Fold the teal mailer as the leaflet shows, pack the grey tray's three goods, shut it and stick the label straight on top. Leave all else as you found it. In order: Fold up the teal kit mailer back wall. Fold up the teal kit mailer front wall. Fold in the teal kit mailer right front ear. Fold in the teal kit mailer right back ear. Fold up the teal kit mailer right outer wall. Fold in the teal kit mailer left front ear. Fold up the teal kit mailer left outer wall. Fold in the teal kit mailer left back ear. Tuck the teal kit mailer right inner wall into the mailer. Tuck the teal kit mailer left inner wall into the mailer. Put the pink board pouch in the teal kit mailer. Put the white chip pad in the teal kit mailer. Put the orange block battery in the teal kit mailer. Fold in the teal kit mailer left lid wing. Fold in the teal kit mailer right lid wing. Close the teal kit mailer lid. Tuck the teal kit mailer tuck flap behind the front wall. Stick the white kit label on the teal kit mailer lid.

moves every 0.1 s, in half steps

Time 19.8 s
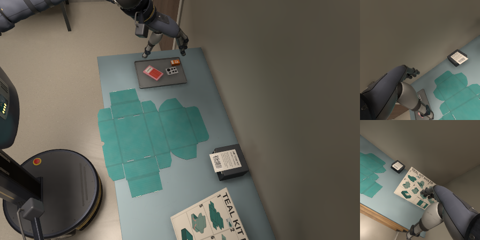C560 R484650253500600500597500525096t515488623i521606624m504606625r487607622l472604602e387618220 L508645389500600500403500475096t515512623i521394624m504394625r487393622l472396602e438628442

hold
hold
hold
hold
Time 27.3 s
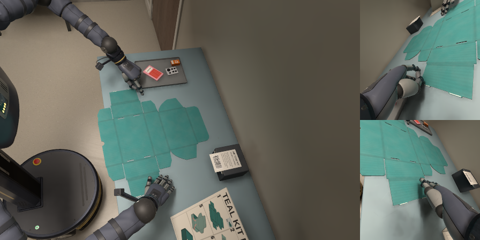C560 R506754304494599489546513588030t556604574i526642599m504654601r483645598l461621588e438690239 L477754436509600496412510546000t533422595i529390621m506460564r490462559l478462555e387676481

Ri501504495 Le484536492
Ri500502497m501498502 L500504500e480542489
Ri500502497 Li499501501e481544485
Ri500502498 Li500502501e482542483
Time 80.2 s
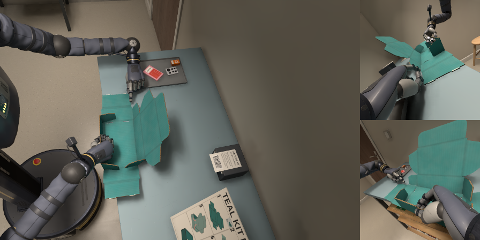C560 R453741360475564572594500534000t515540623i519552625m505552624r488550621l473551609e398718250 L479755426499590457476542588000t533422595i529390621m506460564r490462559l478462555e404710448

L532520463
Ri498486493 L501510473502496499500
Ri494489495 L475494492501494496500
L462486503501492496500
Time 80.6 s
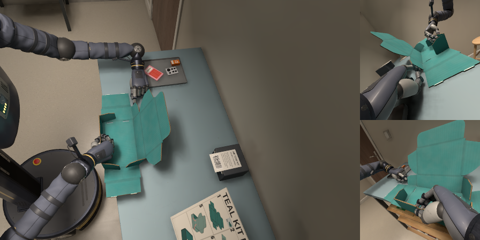C560 R453741360475564572594500533000t515540623i521552625m504552624r488550621l473551609e398718250 L481757421498591458475541588000t533422595i529390621m506460564r490462559l478462555e405712445

Ri499485493 L461486500501492496500i500501501
L463488493501488494500i500501501
L465488485502484492500
L465488483502482490500i500498500
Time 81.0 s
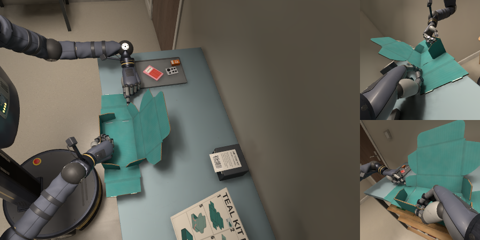C560 R453741360474564572594500534000t515540623i521552625m504552624r488551621l473551609e398718250 L473754420506591460469540586000t533422595i528392622m506460564r490462559l478462555e389717447

L467488483502482490500i501498499
L480492489501488494500
Li501498499
hold
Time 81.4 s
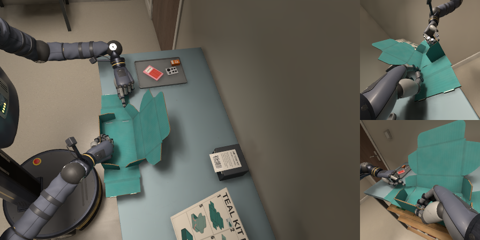C560 R453741360475564572594500534000t515540623i521552625m504552624r488551621l473551609e398718250 L469752418514591462463541584000t533422595i529392622m506460564r490462559l478462555e379720447

Li501497499
L497500495500498500500
L482494475502486499500
L467488452503474497500
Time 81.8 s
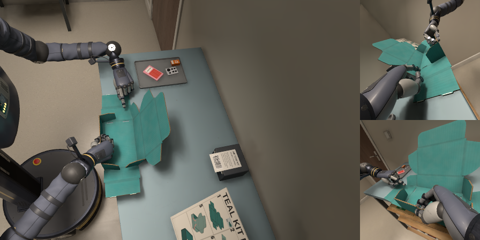C560 R453741360474564572594500534000t515539623i521552625m504552624r488550621l473551609e398718250 L468752415516592463460540582000t533422595i529389621m506460564r490462559l478462555e376721446

L470486439501472496500i500501500
L484490434500472498500
L504498437500476498500i499501500
L517506442500480500500
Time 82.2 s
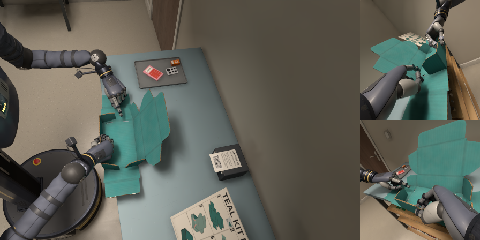C560 R453741360475564572594500534000t515540623i521552625m504552624r488550621l473551609e398718250 L464750402525591468445540573000t533422595i529390621m506460564r490462559l478462555e364726438

Rt502528486r500495497 L529512452500482500500
L535514461500484500500
L524508479500490500500
L505502497500498500500
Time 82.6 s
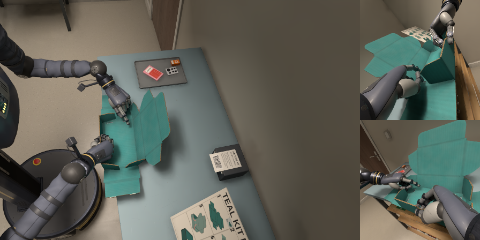C560 R453741360474564572594500534000t515539623i521552625m504552624r487550620l473551609e398718250 L470752394528592471437540566000t533422595i528390621m506460564r490462559l478462555e366728431

L482494522500508498500
L464488543500518500500e484486537
L468490560500524500500
L483496568500526500500
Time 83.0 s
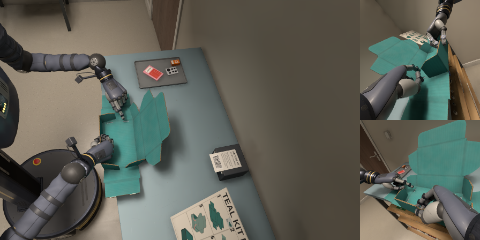C560 R453741360475564572594500534000t515540623i521552625m504552624r487550620l473551609e398718250 L465750402525592468445540573000t533422595i528390621m506460564r490462559l478462555e364726438

L503502571500528500500
Rm500495498 L516506566500528502500
L516504541498518501500
L507502514
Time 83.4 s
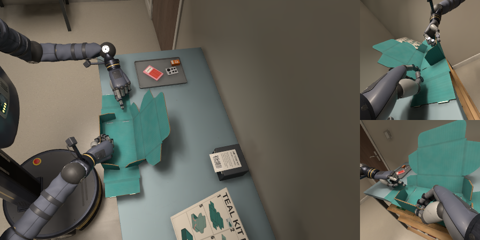C560 R453741360474564572594500534000t515539623i521552625m504552624r487550620l473551609e398718250 L466751414518591463458541581000t533422595i528390621m506460564r490462559l478462555e373721446

hold
hold
R496502499 L462498519503488488500
R492502498 L425498535504478478500
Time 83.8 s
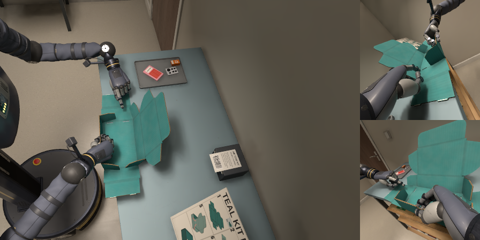C560 R453741360474564572594500534000t515540623i521552625m504552625r487550620l473551609e398718250 L464751416522591465457542580000t533422595i528390621m506460564r490462559l478462555e368721446

R486502497 L404502521503474474500
R486500498 L406504495503474474500e356498441
L411508477502474476500e362494417
R500502498 L415512470502474476500
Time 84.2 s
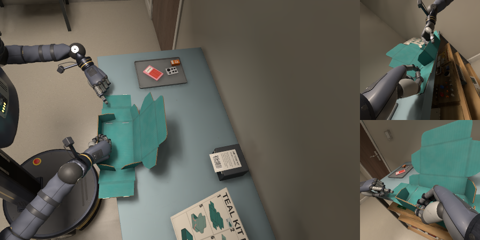C560 R451741360475564572594500533000t515540623i521553625m504552625r487550620l473551609e396718250 L447751418543586472452548573000t533422595i528390621m506460564r490462559l478462555e337721435

L421518470500474475500
L433528471501474473500
L459548473503474474500e449482400
L485564478502476476500e481494427
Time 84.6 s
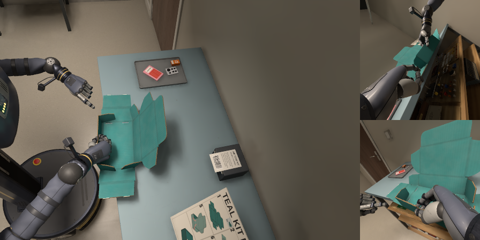C560 R451741359475564572594500533000t515540623i521553625m504552624r487549620l473551609e396718249 L431757411566574485448559562000t533422595i528390621m506460564r490462559l478462555e318716412

R500502500 L512562486501480482500e509510457
L530546495500486485500e526518480
L539516502500492492500e528518503
L538492504e521514516
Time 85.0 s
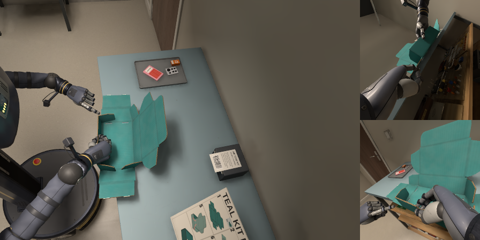C560 R451741359475564572594500533000t515540623i521553625m504552624r487549620l473551609e396717249 L437766410575566493448565556000t533422595i528390621m506460564r490462559l478462555e322719407

L524472504e505504520
L510460501500502502500e493494521
L507460498501506504500e492492533
L512464495500508508500i500499500e498494549
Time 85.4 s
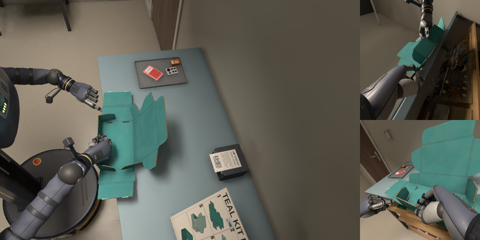C560 R451741359475564572594499533000t515539623i521552625m504552624r487550620l473551609e396717249 L440760410573568492448563558000t533422595i528395622m506460564r490462559l478462555e322719412

L517468492499510510500e506494559
L517466490499512510500i501494498
L515462481498516514500i501493498
L514460470497520518500
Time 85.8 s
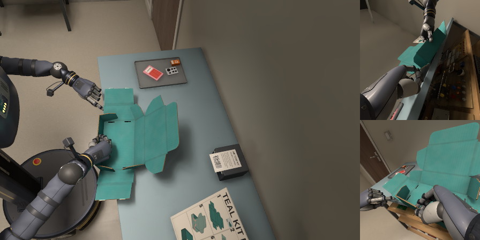C560 R451740359475564573594499533000t515539623i521553625m504552625r487550620l473551609e396717249 L443753408566574486448558562000t533422595i528399624m506460564r490462559l478462555e324717426

L516464461498522522500i501491497
L516470461498522522500i501490497
L511482474500514515500i501489496
Li501488496
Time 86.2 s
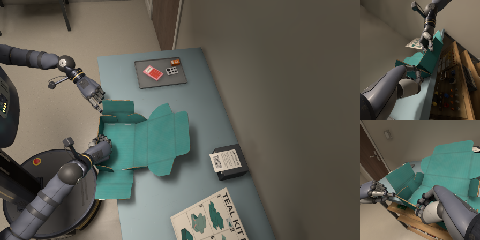C560 R451741359475565572594499533000t515539623i521553625m504552624r487549619l473551609e395717249 L446747401552582477450551570000t533422595i528394623m506460564r490462559l478462555e332717439

Rr501498499 Li501488495
L499502506498500501500i502489495
L494516533498506508500
L488528563501512513500
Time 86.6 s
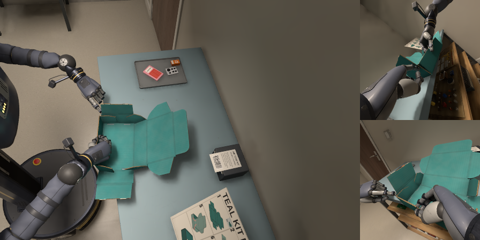C560 R451741359475564572594500533000t515539623i521553625m504552624r488549619l473551609e396717249 L445748403549584476449550570000t533422595i529383618m506460564r490462559l478462555e333716441

L486518585499514512500i501499500
L487502598497514512500i501501501
L488488602498514510500i499506503
L492476597498514508500i499507503
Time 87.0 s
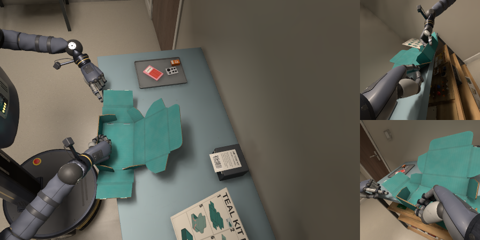C560 R451741359475564572594500533000t515539623i521553625m504552624r488549619l473551609e396717249 L441750423539587470453547575000t533422595i530384619m506460564r490462559l478462555e336710453

L496448571505512514500i499506502
L503418544513510520500
L507402522519510521500
L508406510519508521500
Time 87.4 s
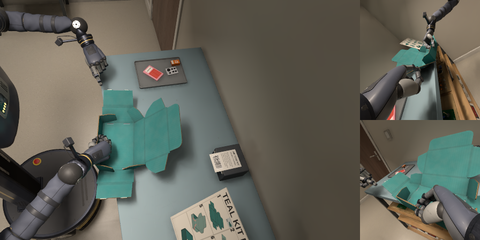C560 R451741359475564572594500533000t515539623i521553625m504552624r488549619l473551609e396717249 L441734434525593474455535582000t533422595i529390621m506460564r490462559l478462555e342699468

L505442505513504514500
L501480502
hold
L500500500
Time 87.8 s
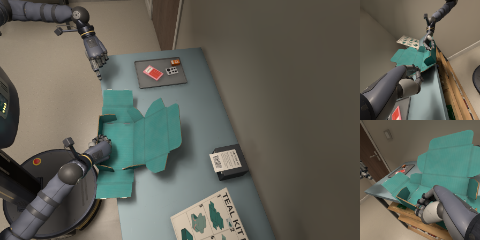C560 R451741359475564572594500533000t515539623i521553625m504552624r488549619l473551609e396717249 L441727435519596480454527585000t533422595i529390621m506460564r490462559l478462555e346693473

hold
hold
hold
L502500499
hold
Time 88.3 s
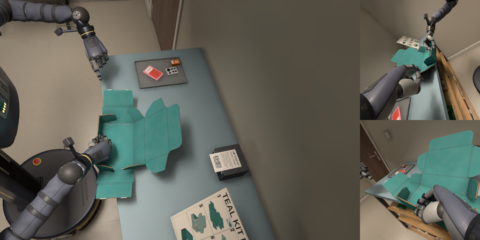C560 R451741359475564572594500533000t515539623i521553625m504552624r488549619l473551609e396717249 L442727435519596479454527585000t533422595i529390621m506460564r490462559l478462555e346693473

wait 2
Lt500501502m500500501
Lt499515515i498501501m500501513r500502504l500501501
Lt494544530i495503503m499490541r499501528l502505514
Lt489570528i493504503m499459556r497473557l500495539
